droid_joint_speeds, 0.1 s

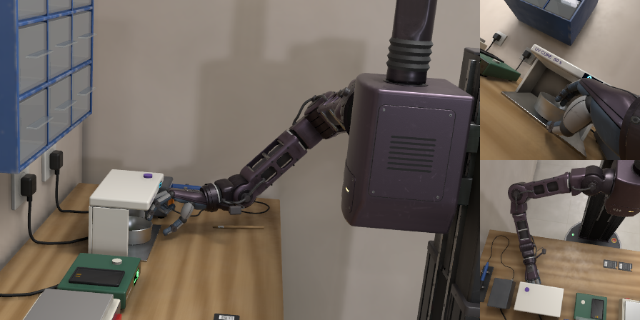R joints 25 77 -70 92 -114 -33 -165, 471 -331 39, 59 37 -72, 72 16 68, 38, tips 13 14 104, 20 64 105, 5 64 105, -8 34 55, -18 33 50. Torso joints 654. Camera 271 1085 594, 2 -96 -27, -100 -4 7

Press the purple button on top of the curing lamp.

[-0.14, 0.19, -0.02, 0.17, 0.10, -0.15, -0.08, 0.53, 0.000, 0.000, 0.000, 0.000, 0.000, 0.000, 0.000, 0.000, 0.000, 0.000, 0.000, 0.000, 0.000, 0.000, 0.000, 0.000]
